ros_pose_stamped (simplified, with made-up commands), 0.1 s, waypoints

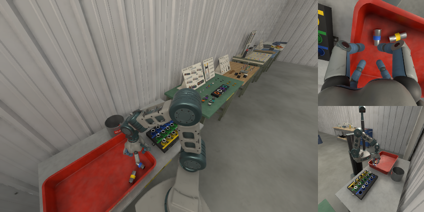R 380 124 912, 1 0 -100, 14 99 0, 54, tips 0 -36 158, 37 0 157, 0 36 157, -36 0 157. Base. Camera 19 130 1561, 72 -31 -63, -39 -92 0
pose: {position: {x: 0.3804, y: 0.1238, z: 0.9121}, orientation: {x: 0.072, y: 0.997, z: -0.001, w: 0.004}}
gripper: {position: 0.0536}
thumb: {thumb_x: 0.0000, thumb_y: -0.0364, thumb_z: 0.1577}
index: {index_x: 0.0368, index_y: 0.0000, index_z: 0.1572}
middle: {middle_x: 0.0000, middle_y: 0.0362, middle_z: 0.1573}
ring: {ring_x: -0.0361, ring_y: 0.0000, ring_z: 0.1571}
base: {forward: 0.0000, left: 0.0000, turn_left: 0.000}

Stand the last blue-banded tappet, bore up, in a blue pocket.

pose: {position: {x: 0.3730, y: 0.1373, z: 0.9008}, orientation: {x: 0.074, y: 0.997, z: -0.001, w: 0.000}}
gripper: {position: 0.0533}
thumb: {thumb_x: 0.0000, thumb_y: -0.0368, thumb_z: 0.1569}
index: {index_x: 0.0370, index_y: 0.0000, index_z: 0.1572}
middle: {middle_x: 0.0000, middle_y: 0.0365, middle_z: 0.1574}
ring: {ring_x: -0.0362, ring_y: 0.0000, ring_z: 0.1571}
base: {forward: 0.0000, left: 0.0001, turn_left: 0.001}
